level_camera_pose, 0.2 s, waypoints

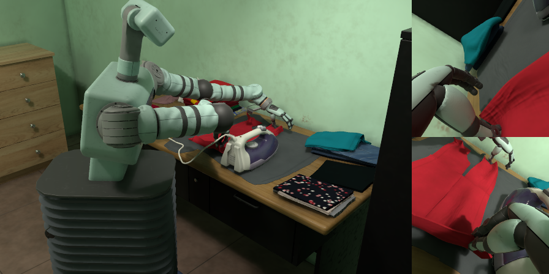R 45 735 1496, -16 98 15, 87 7 48, 0, tips 12 36 105, 19 44 106, 4 40 105. L 344 763 1727, 34 94 -5, -75 30 58, 62, tips 12 -4 104, 18 -79 105, 3 -78 105. Camera 788, 0 42 91, 100 1 0
R511684624484598515587507548000t500500500i500500500m500500500 L586691682534594495425530558062t500500500i500500500m500500500

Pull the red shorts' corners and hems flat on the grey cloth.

Rt507544469i495468480m501488492 L585692682534594495425530558077t501516497i500501501
